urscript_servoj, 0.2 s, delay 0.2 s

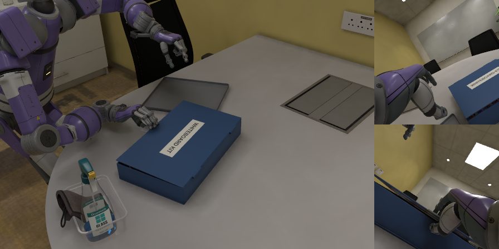R joints 51 22 -82 104 -70 -92 94, 470 -38 75, 83 -18 -53, 51 -11 85, 24, tips 15 28 124, 21 67 126, 4 67 125, -12 67 122. L joints 57 79 -41 136 22 -38 66, 494 197 226, 44 -25 -86, -84 22 -50, 42, tips 15 -8 124, 15 -86 126, 6 -44 75, -10 -40 66. Torso joints 401. Base. Camera 983 -1062 847, -29 78 -56, 95 32 -4
servoj([0.8878, 0.3910, -1.4302, 1.8220, -1.2198, -1.6125, 1.6417]) # right
rq_move(190) # right
set_thumb([0.015, 0.028, 0.124]) # right
set_index([0.021, 0.067, 0.126]) # right
set_middle([0.004, 0.067, 0.125]) # right
set_ring([-0.012, 0.067, 0.122]) # right
servoj([0.9949, 1.3796, -0.7144, 2.3800, 0.3852, -0.6554, 1.1597]) # left
rq_move(145) # left
set_thumb([0.015, -0.008, 0.124]) # left
set_index([0.015, -0.086, 0.126]) # left
set_middle([0.006, -0.044, 0.075]) # left
set_ring([-0.010, -0.040, 0.066]) # left
set_torso([0.401])
set_base([0.000, 0.000, 0.0000])

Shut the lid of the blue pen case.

servoj([0.8803, 0.3859, -1.4260, 1.7981, -1.2073, -1.6014, 1.6563]) # right
rq_move(201) # right
set_thumb([0.015, 0.029, 0.124]) # right
set_index([0.021, 0.065, 0.125]) # right
set_middle([0.004, 0.065, 0.125]) # right
set_ring([-0.012, 0.065, 0.122]) # right
servoj([0.9974, 1.3765, -0.7154, 2.3771, 0.3888, -0.6560, 1.1553]) # left
set_thumb([0.015, -0.009, 0.124]) # left
set_middle([0.006, -0.043, 0.075]) # left
set_ring([-0.010, -0.041, 0.066]) # left
